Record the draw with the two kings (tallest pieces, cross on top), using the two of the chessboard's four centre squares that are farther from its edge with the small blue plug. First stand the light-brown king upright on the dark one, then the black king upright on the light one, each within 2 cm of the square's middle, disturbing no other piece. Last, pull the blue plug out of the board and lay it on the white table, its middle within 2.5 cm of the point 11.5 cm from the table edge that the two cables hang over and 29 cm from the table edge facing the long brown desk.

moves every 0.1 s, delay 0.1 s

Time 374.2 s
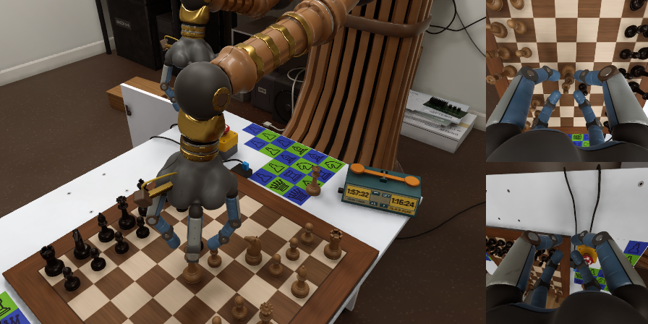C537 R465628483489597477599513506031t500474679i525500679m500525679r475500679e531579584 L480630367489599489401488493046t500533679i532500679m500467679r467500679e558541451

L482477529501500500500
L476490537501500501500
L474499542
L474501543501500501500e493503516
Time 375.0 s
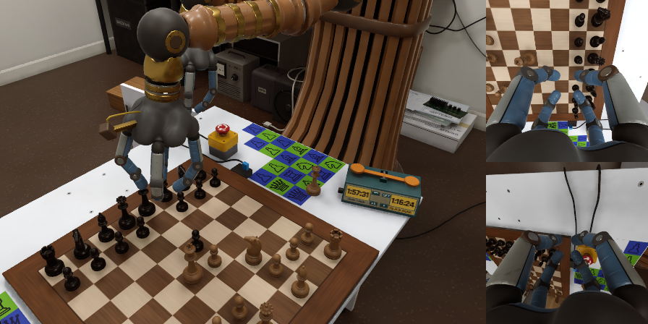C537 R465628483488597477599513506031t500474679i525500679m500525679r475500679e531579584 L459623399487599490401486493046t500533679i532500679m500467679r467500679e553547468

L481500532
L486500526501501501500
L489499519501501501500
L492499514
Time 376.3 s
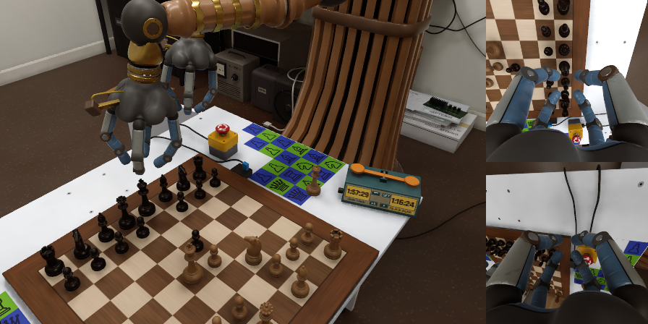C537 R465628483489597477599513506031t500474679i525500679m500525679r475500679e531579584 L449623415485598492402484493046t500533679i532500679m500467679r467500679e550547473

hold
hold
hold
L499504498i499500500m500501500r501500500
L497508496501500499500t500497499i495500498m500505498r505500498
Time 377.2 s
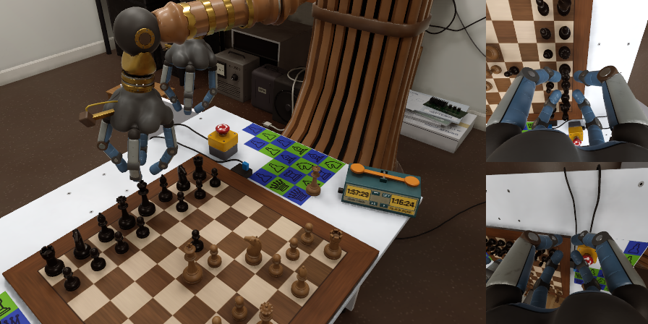C537 R465629483489597477599513506031t500474679i525500679m500525679r475500679e531579584 L446628413487599493401486493042t500532678i529500678m500470678r470500678e545541470

R501499500 L502517500t500498499i497500499m500503499r503500499
L501517500
L501517500
L502514500
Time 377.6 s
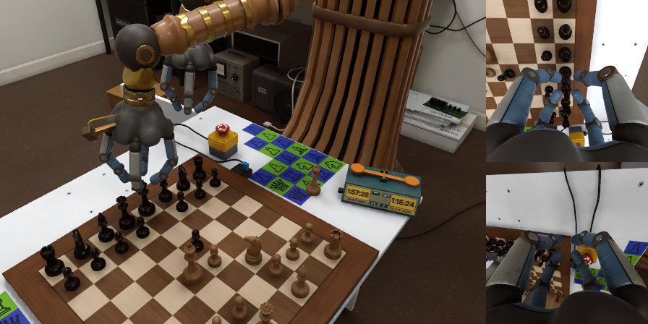C537 R465628483489597477599513506031t500474679i525500679m500525679r475500679e531579584 L446636413487599493401487493038t500530678i527500677m500472677r473500677e542537467

L502509500
L502505501t500501501i503500502m500497502r497500502
L502502501i501500501m500500501r499500501
Lt500499500i499500500m500502500r501500500
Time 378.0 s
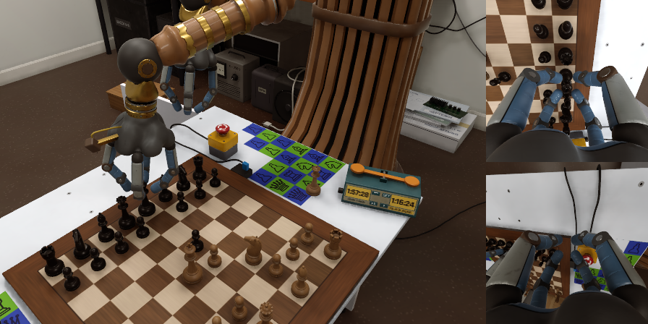C537 R465628483489597477599513506031t500474679i525500679m500525679r475500679e531579584 L446640413487599493401487493039t500530678i528500678m500472678r472500678e541534466

Lt500499501i502500501m500499501r498500501
Lm500498501
hold
hold
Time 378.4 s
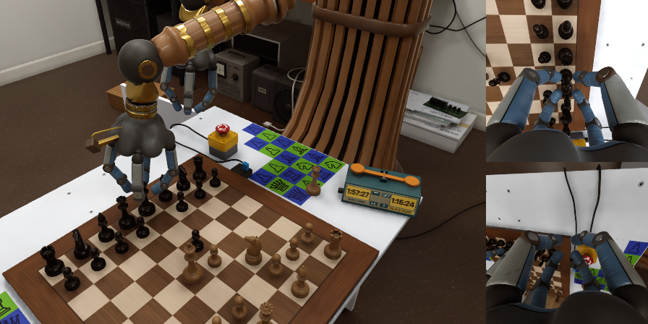C537 R465628483489597477599513506031t500474679i525500679m500525679r475500679e531579584 L446641413487599493401486493039t500530679i529500679m500471679r470500679e541535466

L502498501
L502498502
hold
L502498501
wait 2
Lt500494500i495500500m500505500r505500500
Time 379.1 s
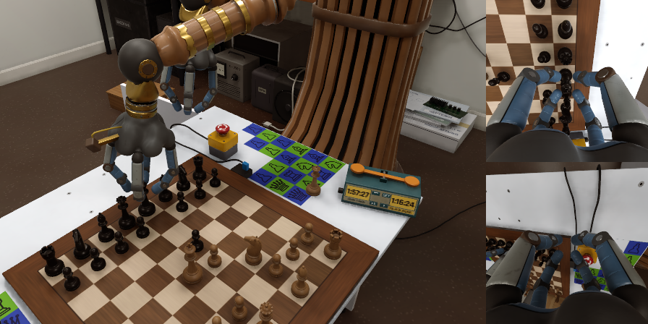C537 R465628483489597477599513506031t500474679i525500679m500525679r475500679e531579584 L446640413487599493401486493039t500530679i529500679m500471679r470500679e542535466

hold
Lt500494500i494500500m500505500r506500500
Lt500494500i494500500m500506500r506500500
Lt500494500i494500500m500505500r506500500
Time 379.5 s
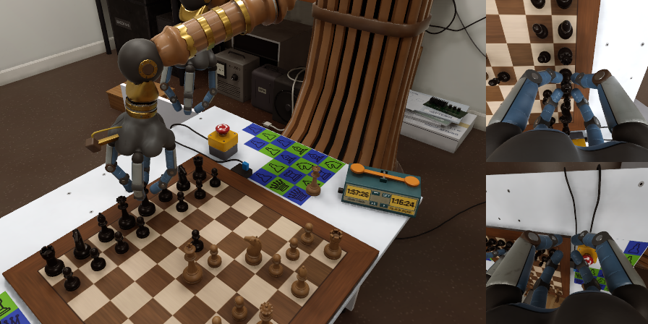C537 R465628483489597477599513506031t500474679i525500679m500525679r475500679e531579584 L446640413487599493401486493028t500523679i524500679m500476679r475500679e542535466

Lt500494500i494500500m500506500r506500500
Lt500494499i494500499m500506499r506500499
Lt500494499i494500499m500506499r506500499
Lt500499500i494500500m500501500r506500500
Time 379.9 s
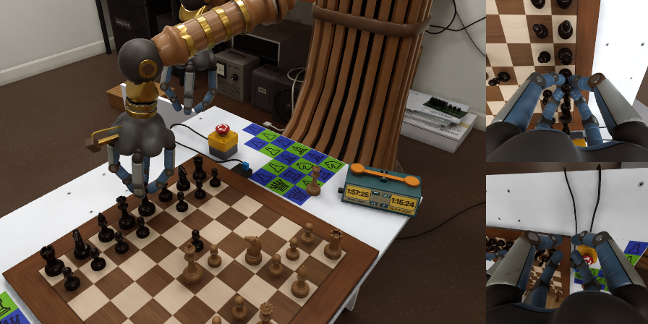C537 R465628483489597477599513506031t500474679i525500679m500525679r475500679e531579584 L446640413487599493401486493015t500516679i518500679m500482679r483500679e542535466

Li500500499r502500500
Lt500496498i495500497m500506497r504500497
Lt500495497
hold
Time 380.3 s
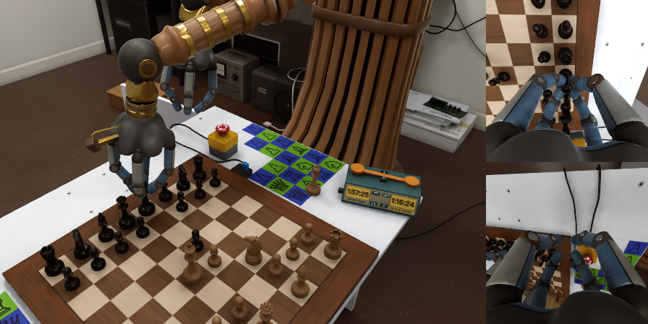C537 R465628483489597477599513506031t500474679i525500679m500525679r475500679e531579584 L446640413487599493401486493013t500515679i517500679m500482679r484500679e541535466

hold
hold
R501499500500500499500 L502492501
R501499499 L503484501
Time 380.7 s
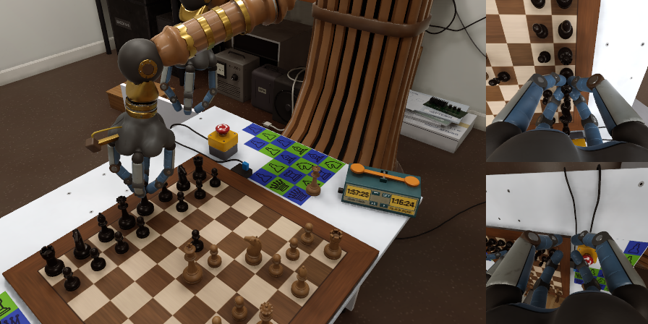C537 R465628483489597477599513506031t500474679i525500679m500525679r475500679e531579584 L446640413487599493401487493012t500514679i516500679m500483679r484500678e542536467

R501499498500500499500 L504476502
R502500497500500498500 L505469500
R502500496500500498500 L509466492
R501499496500500498500 L514468483500500500500
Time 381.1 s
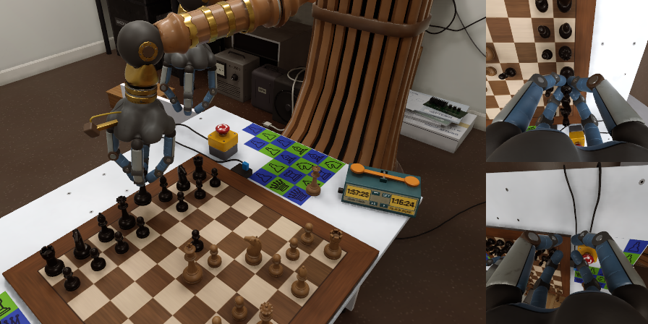C537 R465629482491597477599510506031t500474679i525500679m500525679r475500679e529579583 L448629413486599493401486493012t500514678i516500679m500483679r484500678e547543471

R501499496500499498500 L520480471
R502500496500499498500 L524493463499500500500
R502500495500500498500 L525498460
R502500495500500498500 L526499460499500500500
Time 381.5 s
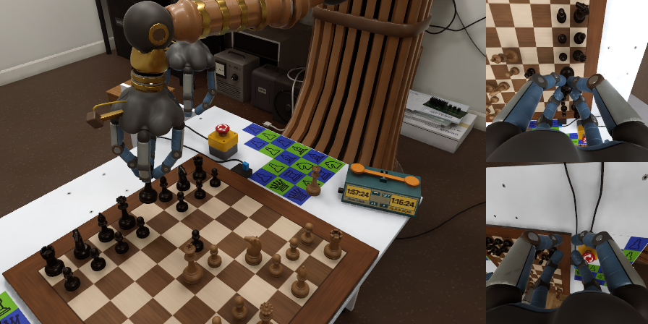C537 R466629480495597477600507507031t500474679i525500679m500525679r475500679e528579581 L456622399486599492401485494012t500514678i516500679m500483679r484500678e551544465

R502500496501500498500 L526498460498499500500
R502499496500500498500 L525500461
R501499496500500498500 L521511467498500500500
R501500496500500498500 L517523475
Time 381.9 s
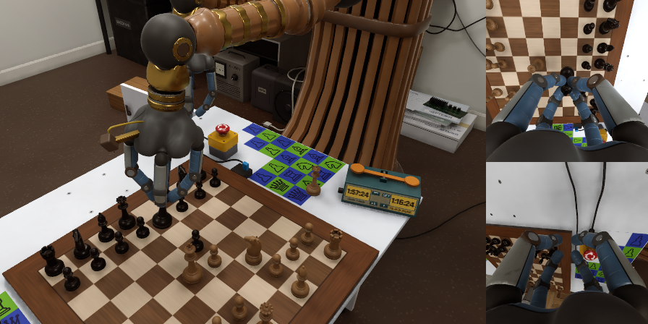C537 R466629478498597477600504507031t500474679i525500679m500525679r475500679e526579579 L467623382486598490401485493012t500514678i516500679m500483679r484500678e555543458

R501500496500499498500 L510529486
R501500497500499498500 L503528495498500500500
R501499499500500497500 L501523502
R501499499 L500515503t500498499i495499497r504499498
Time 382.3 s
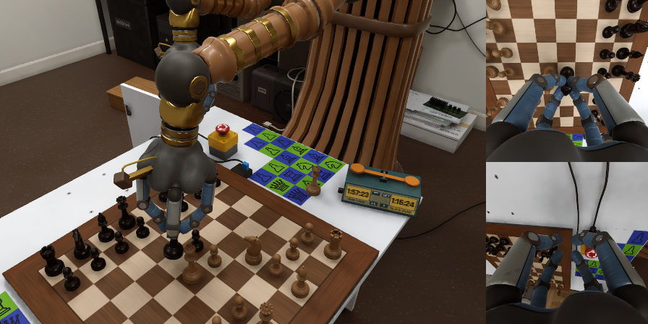C537 R467629476501597478600501507031t500474679i525500679m500525679r475500679e524579577 L470636376487598489401486494012t500514678i516500679m500483679r484500678e554538453

R500499499500500498500 L501509502
L501505501
hold
hold
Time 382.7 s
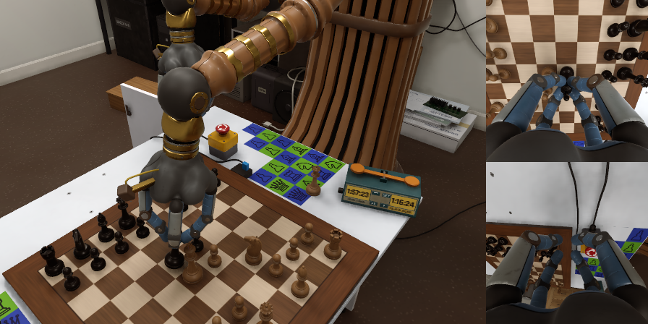C537 R466629475504597478600498507031t500474679i525500679m500525679r475500679e523579576 L470640376487598488401486494012t500514678i516500678m500483679r484500678e553537452

hold
hold
hold
Li497500499m500504498r503500499
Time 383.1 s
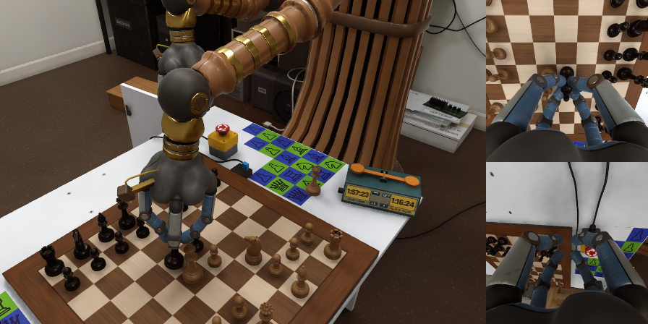C537 R467629475504597478600498507031t500474679i525500679m500525679r475500679e523579576 L470640376486598488401486494012t500514678i516500678m500483679r484500678e553537452

Lt500499500i499500500m500502500r501500500
Lt500501500i501500500m500499500r499500500
Lt500501500m500499500
Lt500502499i502500499m500498499r498500499
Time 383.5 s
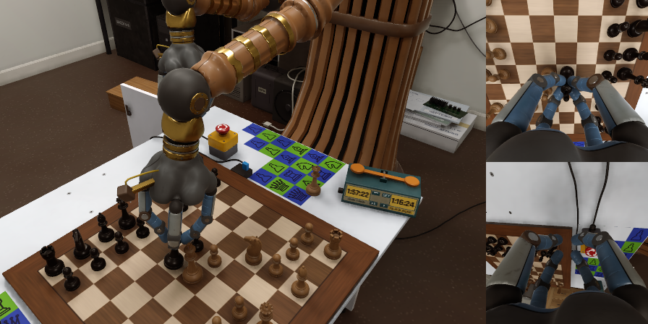C537 R467629475504597478600498507031t500474679i525500679m500525679r475500679e523579576 L470640376486598488401486494014t500515679i517500679m500481680r483500679e553537452

Lt500503500i503500500m500497500r497500500
Lt500507500i506500500m500494500r494500500
Lt500511500i511500500m500490500r489500500
Lt500514500i513500500m500488499r487500500
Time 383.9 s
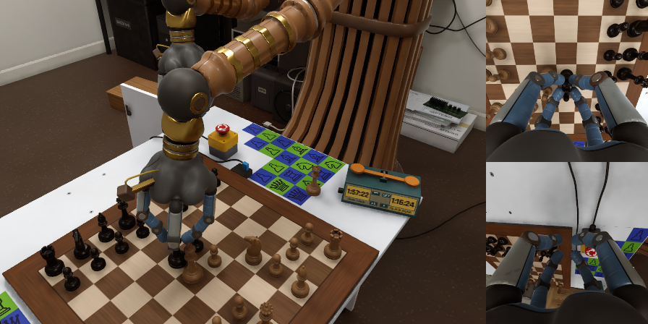C537 R466629475504597478600498507031t500474679i525500679m500525679r475500679e523579576 L470640376486598488401485494027t500523678i523500678m500476679r477500678e553537452

Lm500491500
hold
hold
R501500500
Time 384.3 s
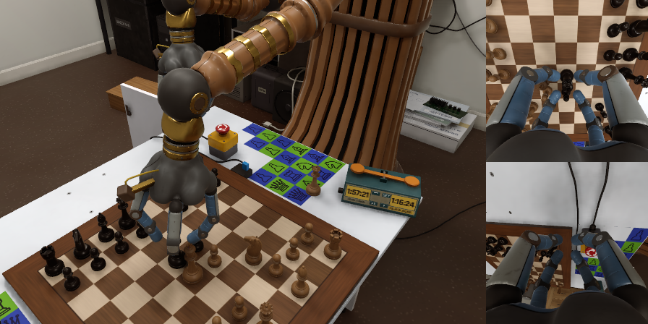C537 R466629475504597478600498507031t500474679i525500679m500525679r475500679e523579576 L470640376486598488401485494046t500533679i533500679m500467679r468500678e553537452

R504500499501500500500 L501492501
R508500497 L501484501
R512500494502500500500 L501475500
R515500491503500500500 L501469499
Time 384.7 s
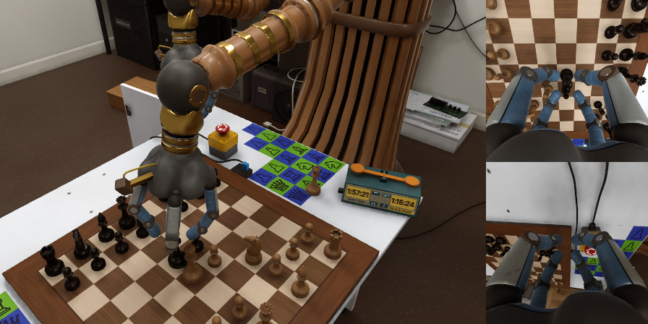C537 R470630474504598479600498507031t500474679i525500679m500525679r475500679e523578575 L470634376486598488401485494046t500533679i533500679m500467679r467500678e554540454

R520500488503500501500 L506464496
R524502486 L514464492
R525502486502500500500 L528476486
R526501485503500500500 L539491482500500499500
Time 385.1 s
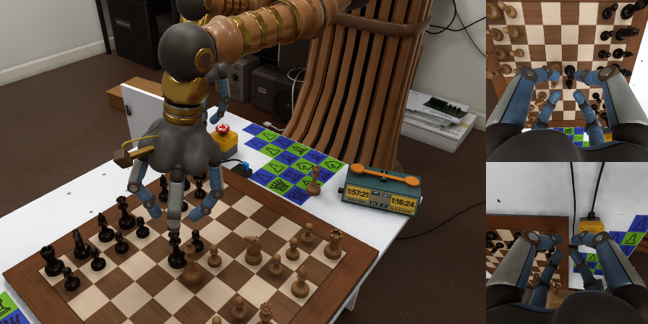C537 R479631468503599483600498507031t500474679i525500679m500525679r475500679e522578572 L475620372486598487401485494046t500533679i533500679m500467679r467500678e559545456

R525501485 L545500480500499498500e522512493
R525502485502499500500 L545500479
R525505486503499500500 L545500480500500499500
R524506485502500500500 L544500481499500499500
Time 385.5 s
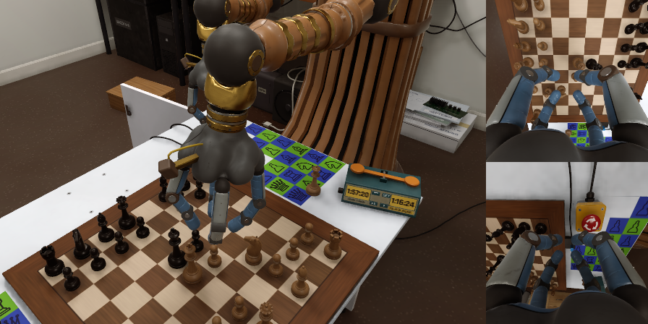C537 R490632461503599488600498508031t500474679i525500679m500525679r475500679e521578568 L495620363487598487401486493046t500533679i533500679m500467679r467500678e569552455

R523508486502500500500 L544500481
R522510487502500500500 L543500481500500498500
R518512488502500500500 L541500482500500498500
R515512489502500500500 L536500484
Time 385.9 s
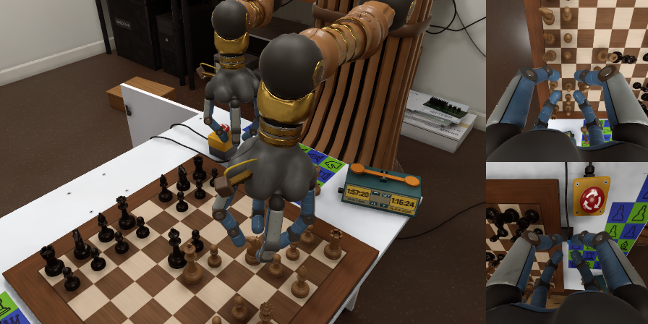C537 R499637455502600491600498507031t500474679i525500679m500525679r475500679e520577563 L514620355489598486401488494046t500533679i533500679m500467679r467500678e576555453

R512510493502500500500 L529500488499499499500
R509508495502500500500 L523499491
R506506497 L517499494499500498500
R504503498501500500500 L512499495
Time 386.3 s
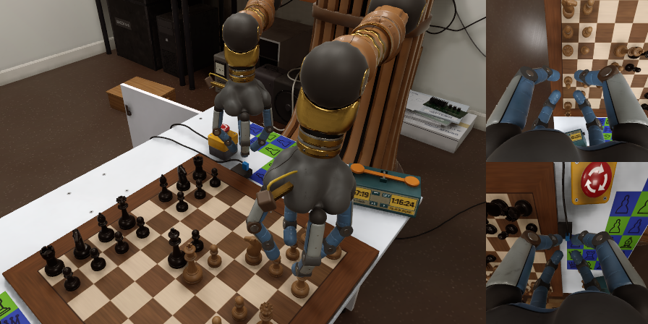C537 R503641452502600495600498507031t500474679i525500679m500525679r475500679e519576559 L524621350490598485401489493046t500533679i533500679m500467679r467500678e580556452

R502501499
L501498500
hold
hold
hold
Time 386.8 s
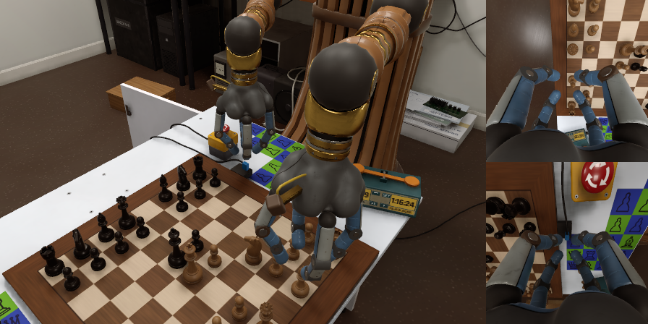C537 R504642452502600495600498507031t500474679i525500679m500525679r475500679e519575558 L526621349491598485401490493046t500533679i533500679m500467679r467500678e581556452

hold
L499499502
hold
L499499502
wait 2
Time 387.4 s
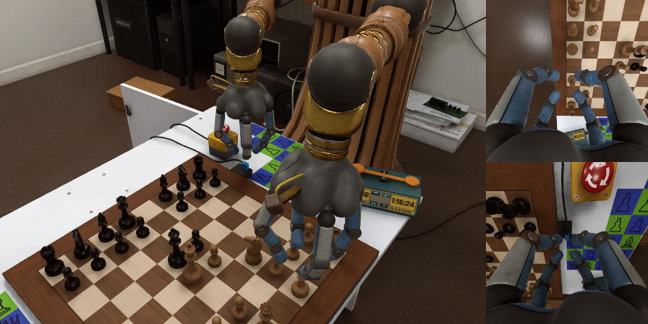C537 R504642452502600495600498507031t500474679i525500679m500525679r475500679e519575558 L525621349491598485401490493046t500533679i533500679m500467679r467500678e581556452

hold
R499506501
R499514501501500501500
R499519501502500501500
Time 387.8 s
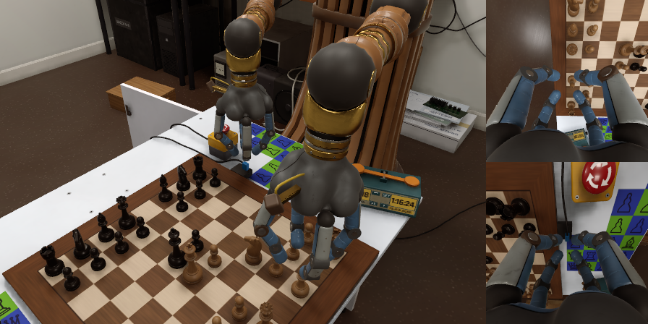C537 R504645452502600496600499507031t500474679i525500679m500525679r475500679e519575558 L525621349491598485401490493046t500533679i533500679m500467679r467500678e581556452

R500521501502500501500
R500518501501500501500
R500513502501500501500
R500507501501500501500
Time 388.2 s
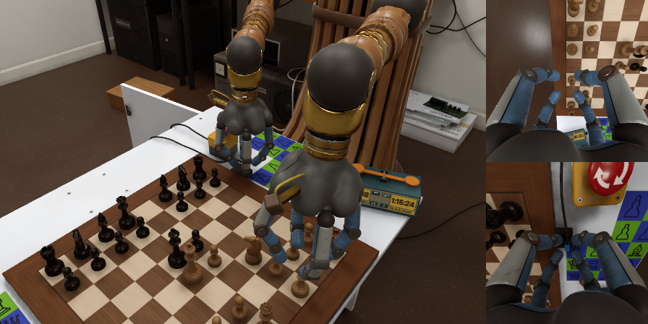C537 R503653452500600499600500507031t500474679i525500679m500525679r475500679e518575556 L525621349491598485401490493046t500533679i533500679m500467679r467500678e581556452

R500504501
hold
R500500501500500500500
hold
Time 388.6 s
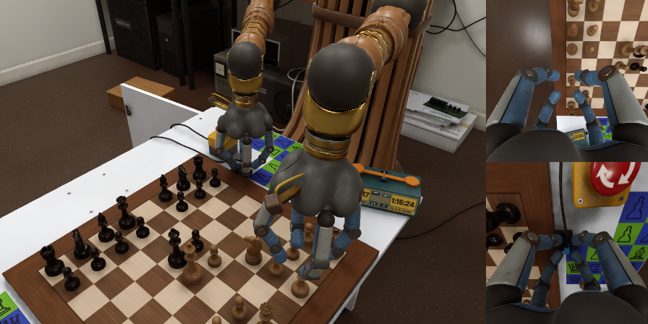C537 R503654452500600500600500507031t500474679i525500679m500525679r475500679e518575555 L525621349491598485401490493046t500533679i533500679m500467679r467500678e581556452

hold
Rt500505500i495500500m500495500r505500500
hold
Rt500506500i495500500m500495500r505500500
Rt500506500i494500500m500494500r506500500
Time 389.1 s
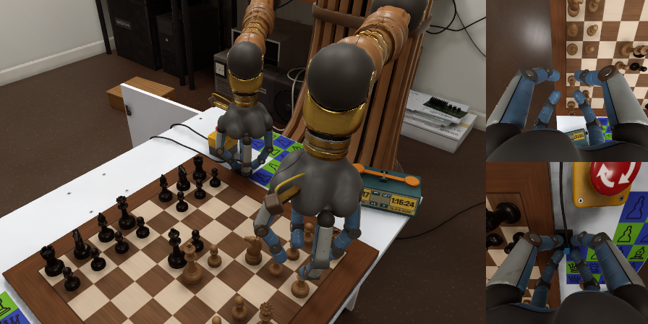C537 R503654452500600500600500507023t500479679i521500679m500521679r479500679e518575555 L525621349491598485401490493046t500533679i533500679m500467679r467500678e581556452

Rt500505500i495500500m500495500r505500500
Rt500506500i494500500m500497500r506500500
Ri494500499m500500499r501500499
Rt500503498i495500497m500493497r506500497
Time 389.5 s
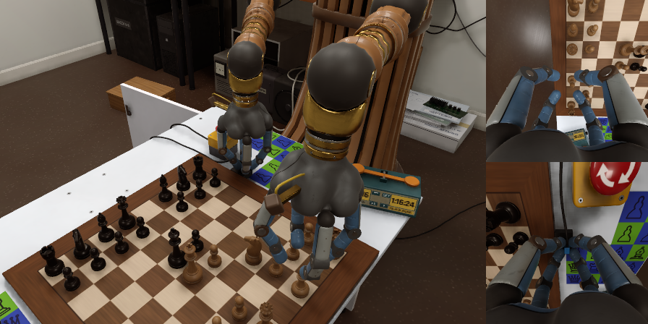C537 R503654452500600500600500507015t500484680i517500680m500519680r482500680e518575555 L526621349491598485401490493046t500533679i533500679m500467679r467500678e581556452

Rt500507495i489500493m500486493r513500493
Rt500509494i487500492m500483492r515500492
R500498501m499485492r514501492
R500496501r514501492
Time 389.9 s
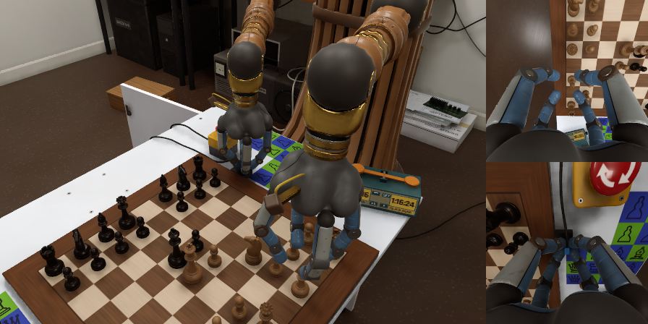C537 R503654452500600500600500507013t500485679i515500679m501517679r483499679e518575555 L525621349491598485401490493046t500533679i533500679m500467679r467500678e581556452

R500493501t500509495i486500492m499485492r515501492
R500490501t500511494i485500491m499483491r517501491
R500486501t500512493i483500490m499481489r518502490
R500485501t500510494i485500491m499483490r515502491
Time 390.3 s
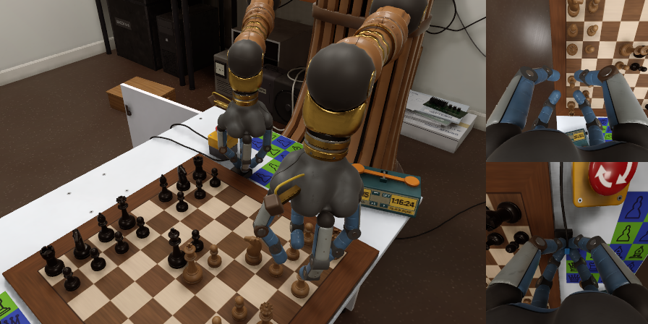C537 R503652452500600500600500507012t500485679i515500679m501517679r485498679e518575556 L525621349491598485401490493046t500533679i533500679m500467679r467500678e581556452

R500490501t500508495i488499493m499485492r512503493
R500495501t500508496
Rt500506497m497488494
hold
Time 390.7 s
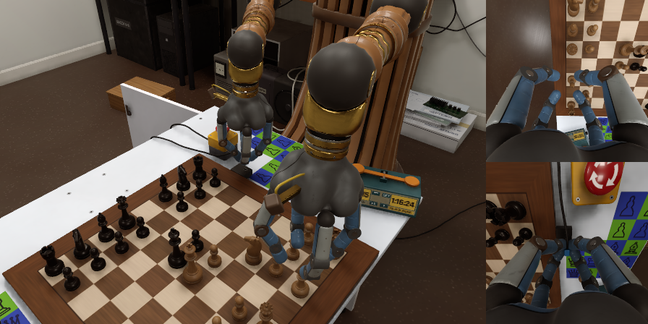C537 R503648452500600500600500507008t500487678i513502677m503515678r486496678e518575556 L525621349491598485401490493046t500533679i533500679m500467679r467500678e581556452

hold
R497494500500508499500
R493488498500517498500t500505497i491498495m497489494r510504495
R488483498500526498500
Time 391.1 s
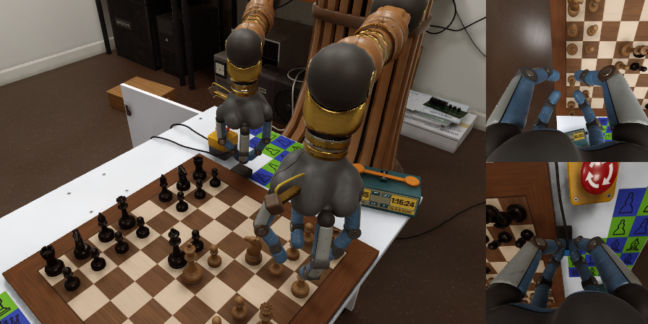C537 R502646451501600500600499495008t500487678i513502677m503515678r486496678e518574555 L525621349491598485401490493046t500533679i533500679m500467679r467500678e581556452

R483480500500534498500
R476481506500540497500t500506497m497488494r511504494
R470485512500544496500
R467492517500546495500
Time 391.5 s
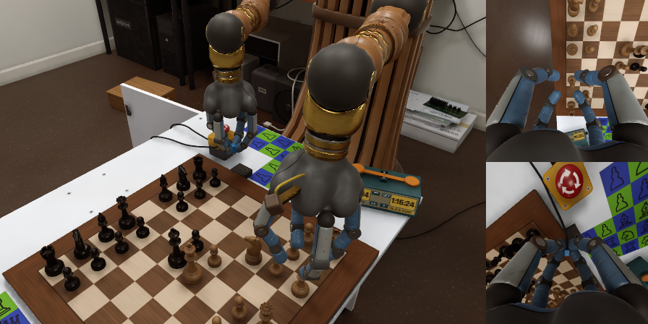C537 R492638453505600498580495440009t500487678i513502677m503515678r486496678e517574556 L525621349491598485401490493046t500533679i533500679m500467679r467500678e581556452

R467498520501546495500
R467501522502545495500
R468502523503545495500t500505497m497489494r510504495
R468502523503545495500
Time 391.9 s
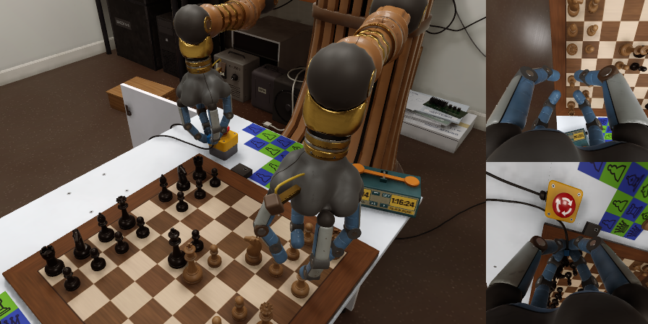C537 R478638462511599495521492403009t500487678i513502677m503515678r485496678e516576560 L525621349491598485401490493046t500533679i533500679m500467679r467500678e581556452

R468502523504545495500
R468502523504545494500
R468503522505545493500
R468505522505546493500
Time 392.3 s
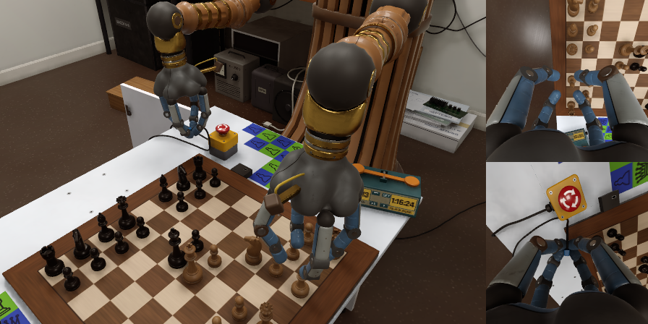C537 R464639472516598492454500411009t500487678i513501677m503515678r485496678e514576562 L525621349491598485401490493046t500533679i533500679m500467679r467500678e581556452

R470508521506545493500i492499496m497490495
R476517518506541494500
R482525513505536494500
R491528507504528496500
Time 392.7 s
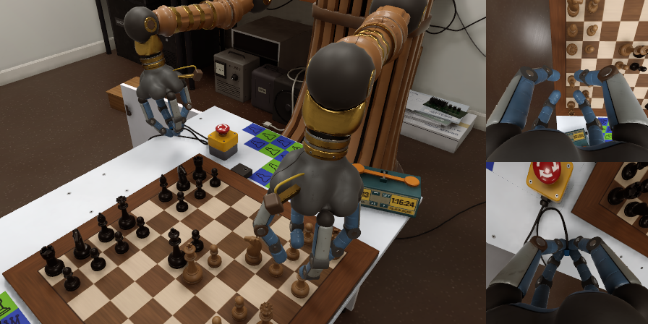C537 R453647479520597489411514456009t500487678i513501678m503515679r485496678e511575562 L525621349491598485401490493046t500533679i533500679m500467679r467500678e581556452

R497525503503520497500
R501519501502510499500
R501514501
R501509501
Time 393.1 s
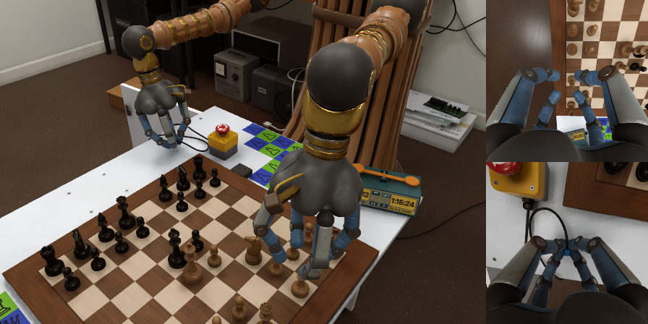C537 R452656480521597489405518474009t500487678i513502678m503515679r485496678e510575561 L525621349491598485401490493046t500533679i533500679m500467679r467500678e581556452

R501504501t500503498i495498497m497493496r506504496
R500501501
hold
Rr507504497
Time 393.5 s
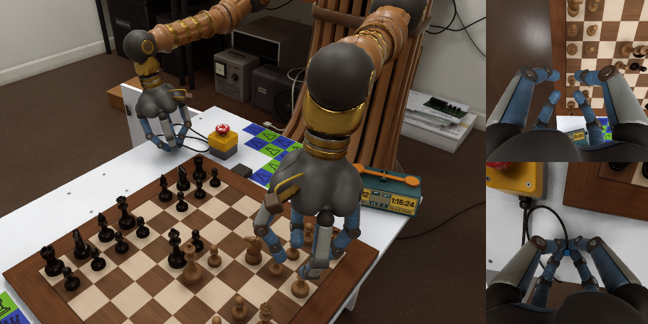C537 R452658480521597489405517474009t500487678i513501677m503515678r485496678e511575561 L525621349491598485401490493046t500533679i533500679m500467679r467500678e581556452

hold
R501499500500501500500t500503499
Rt500497500i502499499m497500498r500504498
R501500500500500501500t500487501i514499501m497512500r488504500
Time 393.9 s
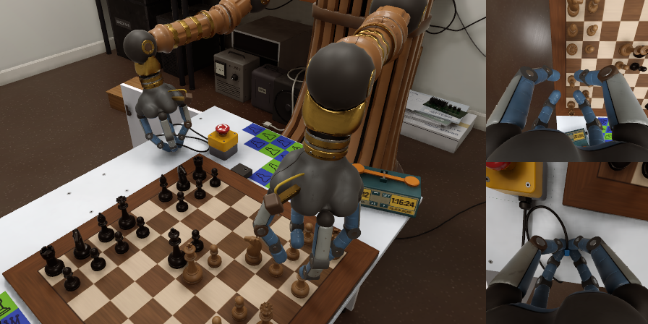C537 R452658480521597489405517475010t500486678i514501677m503516678r485496678e511575561 L525621349491598485401490493046t500533679i533500679m500467679r467500678e581556452

R501500500501500503500t500481502i522499502m497520501r480504501
R501500500502500504500t500481501i520499502m498519501r480502501
R501500500503500505500
R501501500503500506500m500505500r495500500
